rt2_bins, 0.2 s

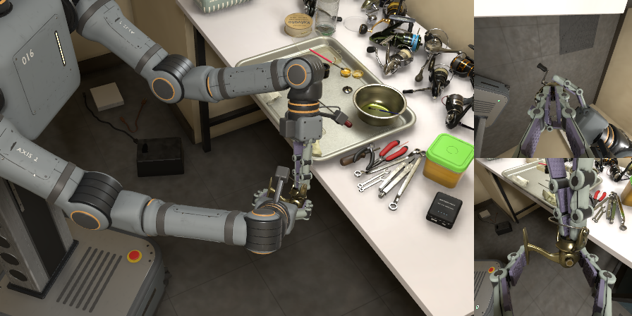R 641 14 85, 0 81 -58, 100 -1 -2, 80. L 667 41 130, 16 -47 -87, 61 -65 46, 7. Camera 792 -751 1037, -22 65 -73, 95 31 -1

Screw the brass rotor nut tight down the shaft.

0 128 128 128 128 128 128 77 128 128 128 129 110 103 235
